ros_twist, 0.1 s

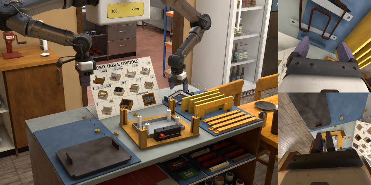R 342 -339 334, 1 -1 -100, -99 10 -1, 13. L 142 319 109, -2 18 -98, 94 34 5, 84. Base. Camera 1614 -820 846, -80 47 -38, 51 86 0

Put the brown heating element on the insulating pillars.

right_twist: {linear: {x: 0.000, y: 0.000, z: 0.000}, angular: {x: 0.00, y: 0.00, z: 0.00}}
right_gripper: {position: 0.013}
left_twist: {linear: {x: -0.090, y: 0.094, z: -0.061}, angular: {x: 0.09, y: 0.12, z: -0.55}}
left_gripper: {position: 0.084}
cmd_vel: {linear: {x: 0.000, y: 0.000}, angular: {z: 0.00}}
